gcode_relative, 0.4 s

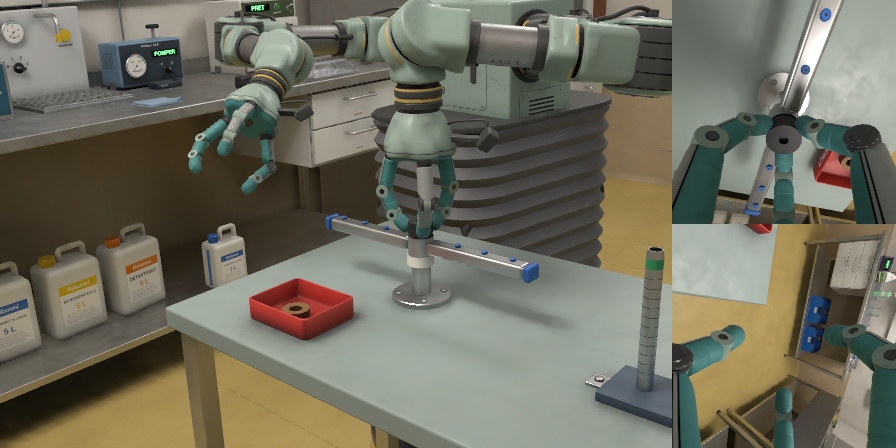R 636 67 161, 73 37 -58, 67 -22 71, 80, tips 0 -48 146, 42 24 146, -42 24 147. L 497 348 107, 0 0 -100, 54 84 0, 25, tips 0 20 146, 18 -10 147, -18 -11 147. Camera 1117 1063 421, -53 -79 -31, -82 58 -5

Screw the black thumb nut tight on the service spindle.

T1 G91 G1 X0.0 Y-0.1 Z0.0 A0.0 B0.0 C0.0 S80.4
T2 G91 G1 X-0.4 Y0.0 Z-0.3 A0.2 B0.3 C-43.5 S9.9
